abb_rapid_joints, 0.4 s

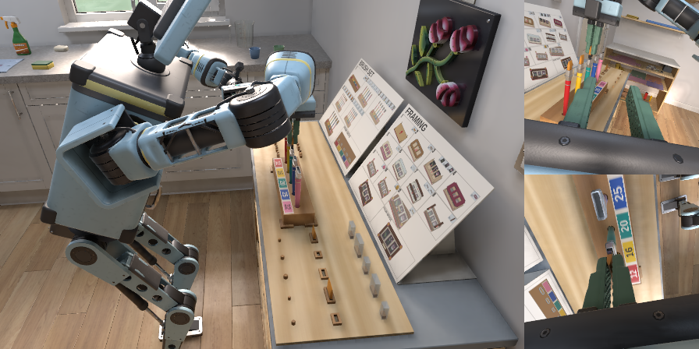R joints 138 20 -98 97 -69 87 -15, 471 -49 1049, 0 1 -100, -100 1 0, 5. L joints 75 93 -68 136 14 35 -120, 356 195 1066, 25 -97 4, -97 -25 1, 36. Torso joints 410. Base. Camera 318 -989 1559, 6 83 -55, 100 -9 -2
T_ROB_R: MoveAbsJ [138.3,20.2,-97.9,96.6,-69.2,87.5,-15.1], vmax, fine, tool0;
T_ROB_R: g_MoveTo 4.8;
T_ROB_L: MoveAbsJ [74.9,93.3,-68.3,136.5,14.1,34.5,-120.3], vmax, fine, tool0;
T_ROB_L: g_MoveTo 35.7;
Set_torso [410.1];
Set_base [0.0,0.0,0.0];

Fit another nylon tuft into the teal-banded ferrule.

T_ROB_R: MoveAbsJ [136.9,20.4,-98.6,97.6,-70.7,86.1,-14.5], vmax, fine, tool0;
T_ROB_R: g_MoveTo 0.0;
Set_base [0.1,0.0,0.0];
